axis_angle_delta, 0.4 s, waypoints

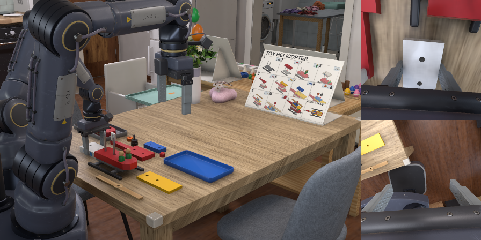R 385 -203 357, 0 0 -100, 0 -100 0, 110. L 386 412 16, 0 0 -100, -96 -27 0, 63. Base. Camera -161 -1186 693, 47 82 -32, 87 -50 0

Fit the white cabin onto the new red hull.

right position: 0.0 0.0 0.0
left position: 0.8 -1.9 10.7; gripper: 5.3
base: 0.0 0.0 0.0
